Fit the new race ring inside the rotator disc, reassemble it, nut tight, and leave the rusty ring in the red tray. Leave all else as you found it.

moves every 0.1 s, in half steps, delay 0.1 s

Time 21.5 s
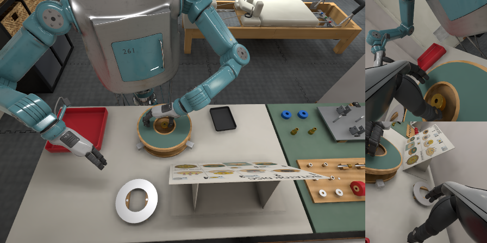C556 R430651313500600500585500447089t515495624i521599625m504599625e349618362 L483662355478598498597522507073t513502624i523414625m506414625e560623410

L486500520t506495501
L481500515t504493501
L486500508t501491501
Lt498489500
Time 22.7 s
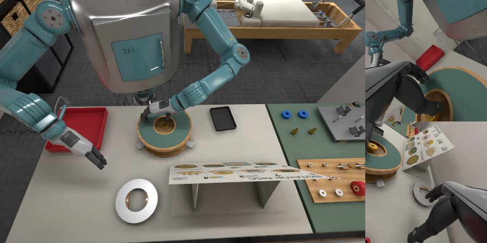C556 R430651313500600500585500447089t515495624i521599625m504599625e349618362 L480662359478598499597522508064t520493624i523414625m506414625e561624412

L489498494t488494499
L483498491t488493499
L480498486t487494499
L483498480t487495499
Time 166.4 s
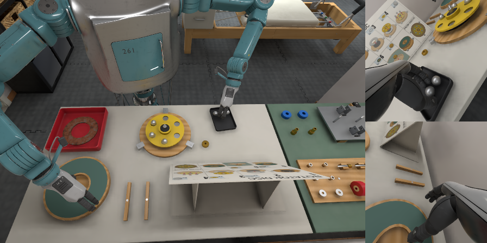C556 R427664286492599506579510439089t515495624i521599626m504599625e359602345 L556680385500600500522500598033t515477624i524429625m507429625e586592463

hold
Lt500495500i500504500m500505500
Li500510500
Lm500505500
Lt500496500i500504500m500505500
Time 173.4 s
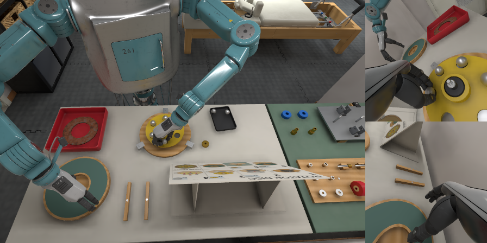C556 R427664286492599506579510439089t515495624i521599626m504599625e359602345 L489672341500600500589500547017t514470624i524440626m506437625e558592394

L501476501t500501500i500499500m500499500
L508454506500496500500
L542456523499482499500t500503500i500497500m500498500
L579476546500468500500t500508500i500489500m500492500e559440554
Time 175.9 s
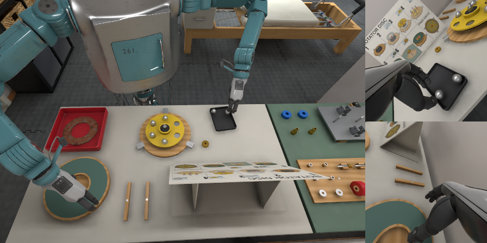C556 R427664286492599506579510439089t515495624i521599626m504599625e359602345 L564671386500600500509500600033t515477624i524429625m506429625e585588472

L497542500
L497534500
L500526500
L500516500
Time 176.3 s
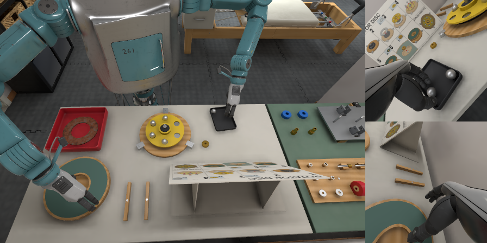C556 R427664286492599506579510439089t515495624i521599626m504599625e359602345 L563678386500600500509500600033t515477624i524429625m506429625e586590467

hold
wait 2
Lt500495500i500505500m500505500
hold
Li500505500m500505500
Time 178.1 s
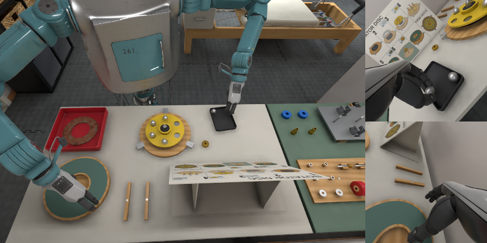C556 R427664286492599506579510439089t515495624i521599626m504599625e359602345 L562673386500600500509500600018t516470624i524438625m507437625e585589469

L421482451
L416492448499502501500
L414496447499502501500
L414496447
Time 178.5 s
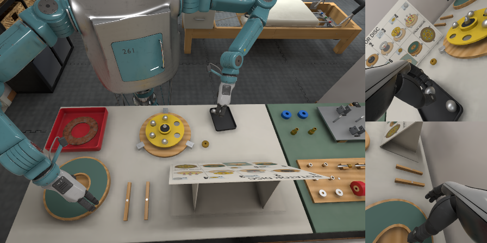C556 R427664286492599506579510439089t515495624i521599626m504599625e359602345 L547668376500600500510500600018t515470624i524438625m507437625e587590456

L411496447e484514392
L411494447500502500500
L414496447
L416496448
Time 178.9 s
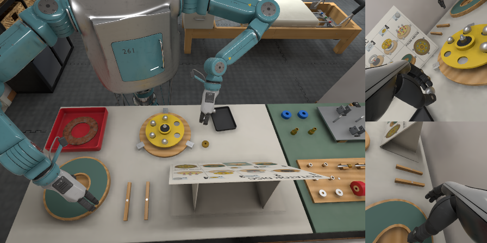C556 R427664286492599506579510439089t515495624i521599626m504599625e359602345 L531668367500600500510500599018t515470624i524438625m507437625e584593434

L414496450
L413496448499502501500e449512410
L416500448e444510415
L435510460
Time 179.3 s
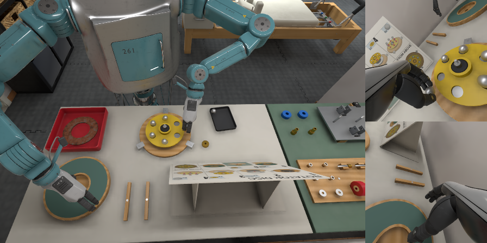C556 R427664286492599506579510439089t515495624i521599626m504599625e359602345 L511667354500600501511499599018t515471624i524438625m507437625e575597414

L466530480
L487530487499514501500
L487518481500542500500t501490497
L478504474500562500500e493460482
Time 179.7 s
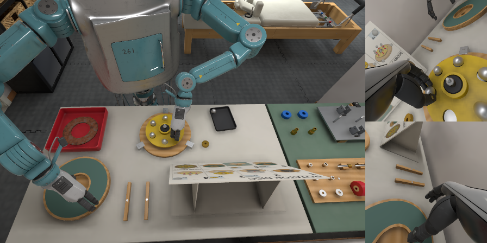C556 R427664286492599506579510439089t515495624i521599626m504599625e359602345 L502671348500600500515500599018t515471624i524438625m507437625e568601406

L471500476500566500500e482450470
L469500480499564501500e473446464
L470500484499560501500e465440459
L475500486500556500500e461448460
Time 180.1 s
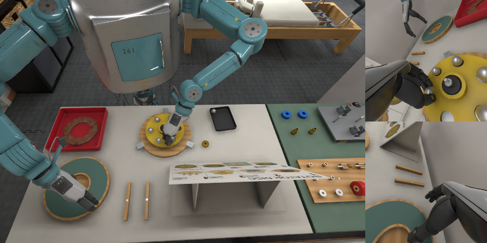C556 R427664286492599506579510439089t515495624i521599626m504599625e359602345 L496672344500600501557499582018t515471624i524439625m507437625e564592400

L476500487500550500500e466482471
L473500490499548499500e483526489
L476500496499542501500e494546497
L486500500499526501500e497532500
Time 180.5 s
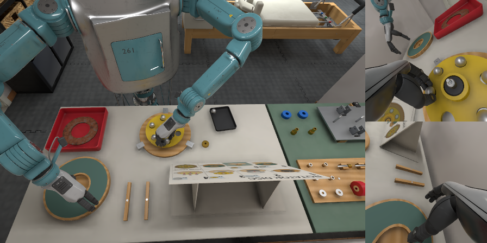C556 R426664286492599506579510439089t515495624i521599626m504599625e359601345 L491672341501600500583499556018t515470624i524438625m507437625e558588394

L497500500500508500500
hold
hold
L500500500500502500500t501491498i500504499m499504499
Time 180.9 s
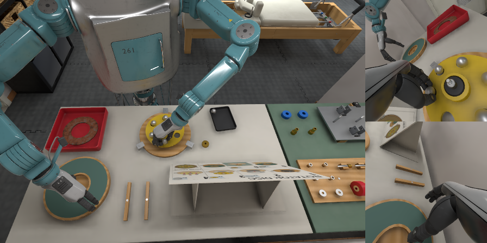C556 R426664286492599506579510439089t515495624i521599626m504599625e359602345 L489672341500600500588500547018t515470624i524438625m507437625e557592394

L500496500t500496499i500501499m500502499
L500474500t500501500i500499500m500499500
L503450503500496500500
L517438514500482500500t500502500i500498500m500498500
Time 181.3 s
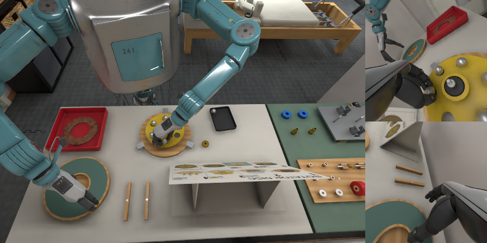C556 R427664286492599506579510439089t515495624i521599626m504599625e359602345 L489670341500600500589500546019t515471624i524438625m506436625e558591395

L536444529500468500500t500505500i500494500m500495500
L551470543501456501500t500506500i500492500m500493500e543444544
L556496549501450501500e557492559
L562508554501444501500
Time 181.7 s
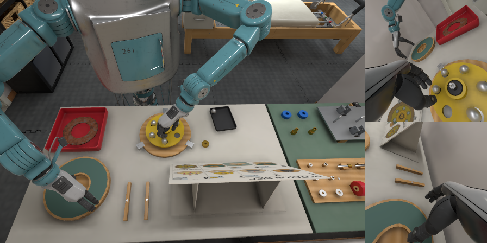C556 R426664286492599506579510439089t515495624i521599626m504599625e359601345 L494660345501600499581500559025t515474624i524434625m506433625e565578401

L569510556501438501500
L574508556500432500500
L576510557500432500500
L574510559500432500500e533532580
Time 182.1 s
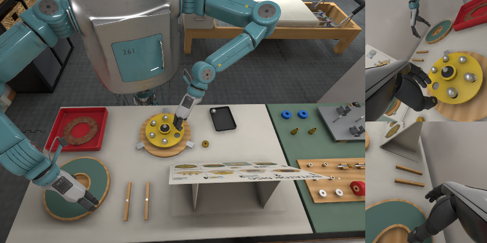C556 R427664286492599506579510439089t515495624i521599626m504599625e359602345 L510662358500600500544500590033t515477624i524429625m506429625e578587417

L576512560501432499500e525526574
L576512560501432499500e519520568
L576512560500434500500e515518567
L576512560500434500500e512514564
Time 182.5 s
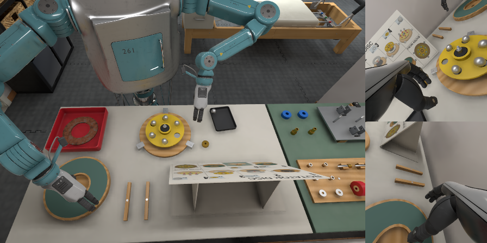C556 R427664286492599506579510439089t515495624i521599626m504599625e359602345 L526664370500600500496500600033t515477624i524429625m506429625e584593434

L576512560503432500500e507514555
L569514556503436500500e505508545
L560520550501444499500e503508534
L543520536501462499500
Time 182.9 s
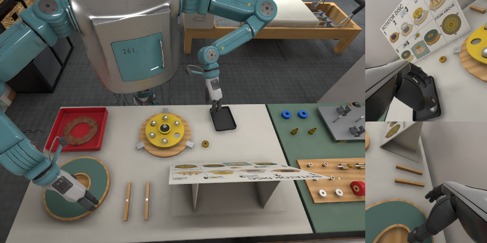C556 R427664286492599506579510439089t515495624i521599626m504599625e359602345 L539666381499600500455500590033t515477624i524429625m506429625e586596447

L522512517501482499500
hold
hold
hold
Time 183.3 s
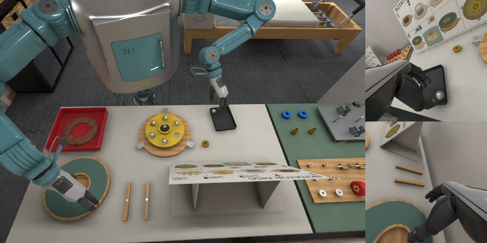C556 R427664286492599506579510439089t515495624i521599626m504599625e359602345 L547669387500600500436500577033t515477624i524429625m506429625e586597450

L500518494500510500500
L503536489500520500500
L503542492500518500500
L501534496500510500500
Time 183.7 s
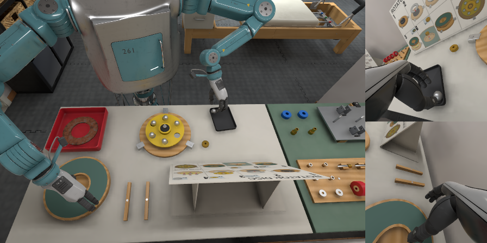C556 R426664286492599506579510439089t515495624i521599626m504599625e359602345 L547672386500600500442500581033t515477624i524429625m506429625e586598450

L500526497
L503516494
L504508493
L506504492
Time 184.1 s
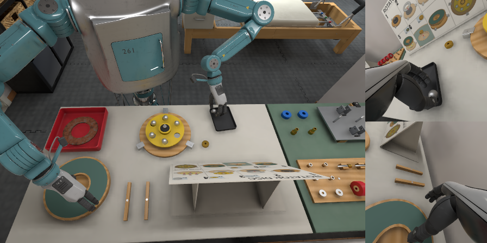C556 R427664286492599506579510439089t515495624i521599626m504599625e359602345 L548678385500600500445500584033t515477624i524429625m506429625e585600449

L506500492
L506498492
L504492493
L503486494
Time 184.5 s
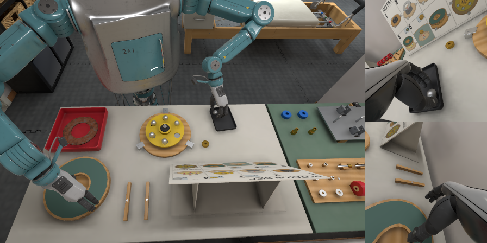C556 R427664286492599506579510439089t515495624i521599626m504599625e359602345 L549678384500600500445500584033t515477624i524429625m506429625e585600449

L501478499
L500470503
L497466503
L497468503
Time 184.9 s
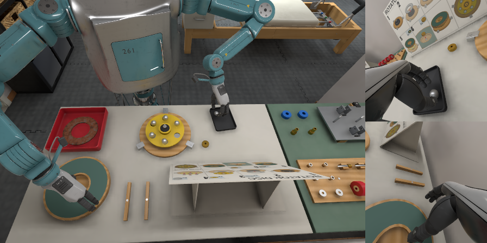C556 R427664286492599506579510439089t515495624i521599626m504599625e359602345 L549674383500600500445500584033t515477624i524429625m506429625e586598450

L499480501
hold
hold
hold
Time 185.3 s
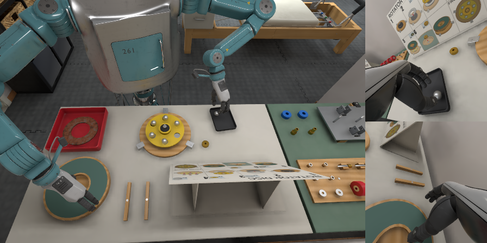C556 R427664286492599506579510439089t515495624i521599626m504599625e359602345 L549669383500600500445500584033t515477624i524429625m506429625e586596451

L503516500500502500500e500498494
L506532500500504500500
L504540499
L503538500
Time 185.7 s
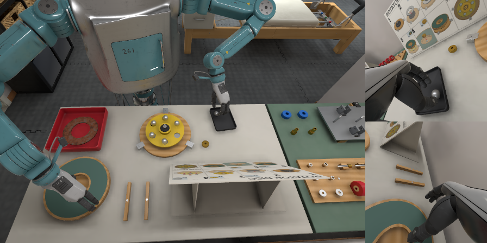C556 R427664286492599506579510439089t515495624i521599626m504599625e359602345 L549674383500600500446500584033t515477624i524429625m506429625e586596451

L500532500
L500524500
L500514500
hold
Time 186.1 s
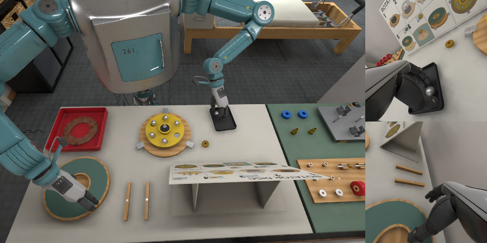C556 R427664286492599506579510439089t515495624i521599626m504599625e359602345 L550680383500600500447500585033t515477624i524429625m506429625e585599449

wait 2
Lt500495500i500505500m500505500
hold
Li500505500m500505500
Lt500496500i500505500m500505500
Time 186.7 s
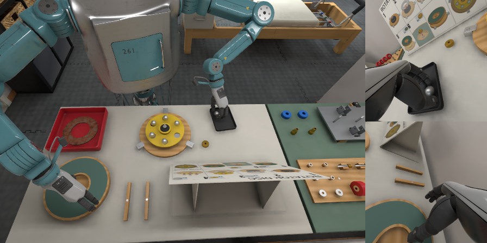C556 R427664286492599506579510439089t515495624i521599626m504599625e359602345 L549680383500600500447500585027t515474624i524433625m506432625e585600449

Lt500497500i500505500m500505500
Lt500497500
Lt500499500i500501500m500501500
Lt500495499i499502499m500502499
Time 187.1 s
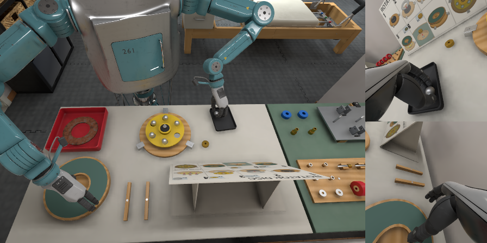C556 R427664286492599506579510439089t515495624i521599626m504599625e359602345 L550680383500600500447500584020t516472624i524438626m507437626e585600449

Lt500491498i499503499m500504498
Lt500490497i499504498
L500486500t501489497i499505499m500506498
L500460500
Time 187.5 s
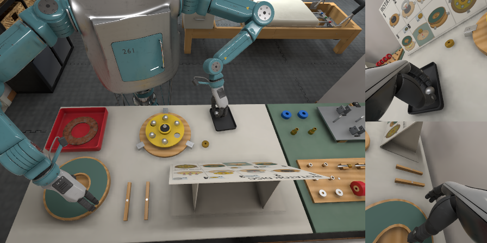C556 R427664286492599506579510439089t515495624i521599626m504599625e359602345 L549680383500600500447500584018t515471624i524438625m507437625e585600449

L487446490500506500500
L465448473500514500500t500492498i500504499m499505498
L444464457500520500500t500491498i500505499m499506498e495492441
L428480447500526500500t500490498e488498419
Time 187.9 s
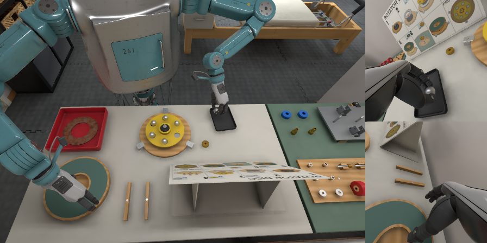C556 R427664286492599506579510439089t515495624i521599626m504599625e359602345 L548672382500600500449500586017t516470624i523438626m507437626e586597448

L421492443500528500500e481506412
L419496443501530501500t501490497e475508412
L419496443500530500500e471504413
L420494441499530501500
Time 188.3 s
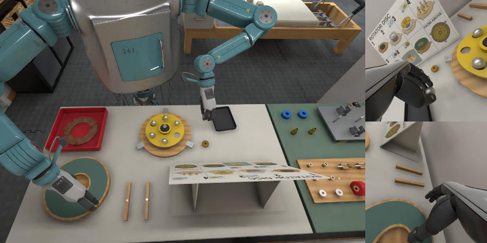C556 R427664286492599506579510439089t515495624i521599626m504599625e359602345 L531668370500600501468500595017t515470624i524439626m506437626e582597431

L420494441499528501500
L421494443500528500500
L421496443500530500500e455498429
L423500444499530501500e453496434
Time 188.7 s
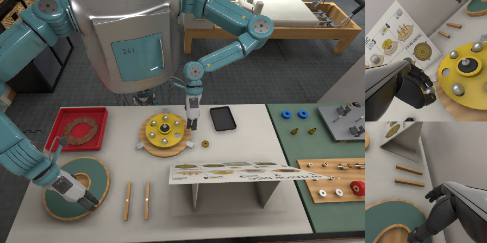C556 R427664286492599506579510439089t515495624i521599626m504599625e359602345 L514667357500600501489499599017t516470624i524439626m506437626e574598414

L440512458499522501500
L469528480
L493532496500504500500
hold
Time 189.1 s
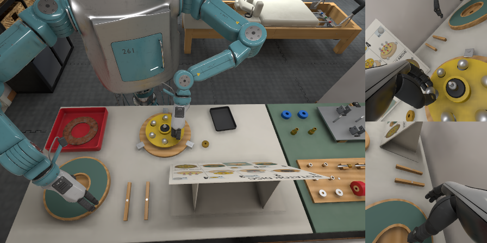C556 R426664286492599506579510439089t515495624i521599626m504599625e359602345 L502670349500600500504500600017t516470624i524439626m506437626e566599404

L500504500
hold
hold
R499522499 Lt500493498i499503498m500504498
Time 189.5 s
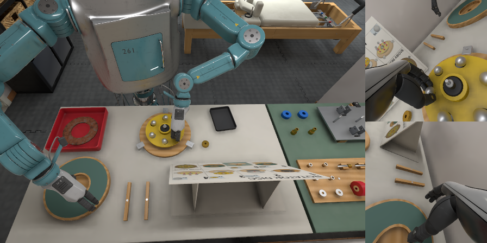C556 R427664286492599506579510439089t515495624i521599626m504599625e359602345 L502672349500600500505500600017t516470624i524439626m506437626e566601404

R496544496 L501498499500502500500t500498500i500501500m500501500
R496554496 L501482499500500500500t500501500i500499500m500499500
R496552496 L503460500t500501500i500499500m500499500
R499546499 L516436504500508500500t500502500i500497500m500497500e522450514
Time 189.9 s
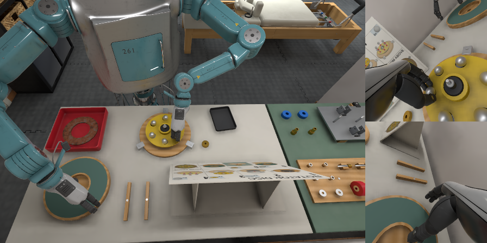C556 R426671286492599507579510439089t515495624i521599626m504599625e360605345 L502671348500600500505500600018t515470624i524439626m506437626e566600404

R497540500 L534424506500522500500t500508500i500490500m500492500e539432534
R500530500 L559432512500542500500t500506500e553430563
R501524501 L579452518501556499500e557430581
R503512500 L582470518500558500500i500498500e542432574
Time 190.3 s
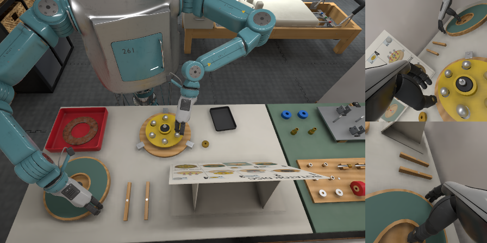C556 R425680286492599507579510439089t515495624i521599626m504599625e362608345 L509657350500600500521500598030t515476624i524431626m506431626e574588411

L573478515500552500500
L568484512500546500500
L566490511500544500500
L566494511500544500500e518528541
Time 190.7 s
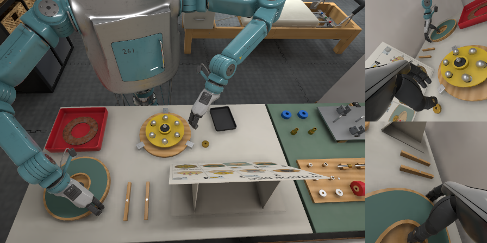C556 R426681286492599506579510439089t515495624i521599626m504599625e363609345 L524652353500600500556500583033t515477624i524429625m506429626e581577425

L569498513501548499500e517550537
L579502518501556499500
L585502518500562500500
L579500518500558500500
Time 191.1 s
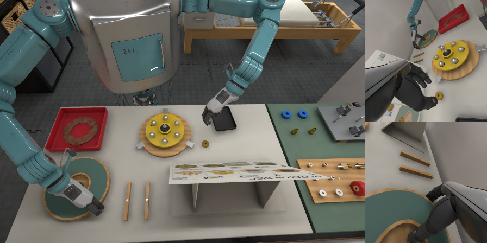C556 R426681286492599506579510439089t515495624i521599626m504599625e363609345 L539651356500600500581499559033t515477624i524429625m506429626e584584432

L561500513500546500500
L531500506501526499500
hold
hold
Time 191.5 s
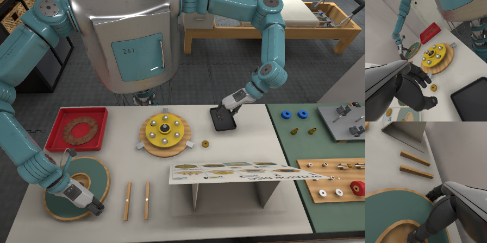C556 R426681286492599506579510439089t515495624i521599626m504599625e363609345 L552651359499600500595501531033t515477624i524429625m506429626e584587432

hold
Rt500504500i500497500m500495501
Rt500505500i500496500m500495500
Rm500495500
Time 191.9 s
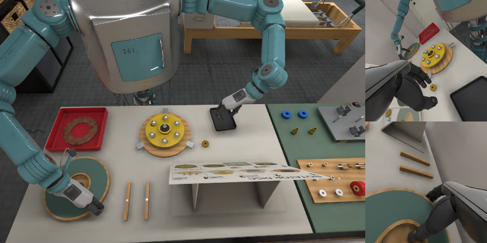C556 R426681285492599506579510439085t515497625i521597626m504597625e363609345 L552651359500600500595500530033t515477624i524429625m506429626e583587431

Rt500504500i500497500m500495500
Rt500504500i500497500m500495500
Rt500504500i500497500m500495500
Rt500504500i500497500m500495500
Rt500504500i500497500m500501500
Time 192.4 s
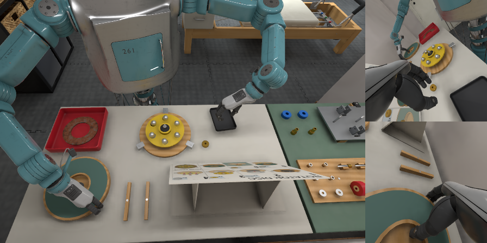C556 R426681285492599506579510439073t515503625i521592626m504591625e363609345 L551651359500600500595500530033t515477624i524429625m506429626e583587431

Rt500504500i500497500m500501500
Rt500504500i500497500
Rt500504500i500502500
Rt501517499i500489500m500494499
Rt502540492i499473498m500485498
R500500500t505558479i499458492m500477496
R500496500t505558478
R500484500t506559476i499456490m501476495
R500464500
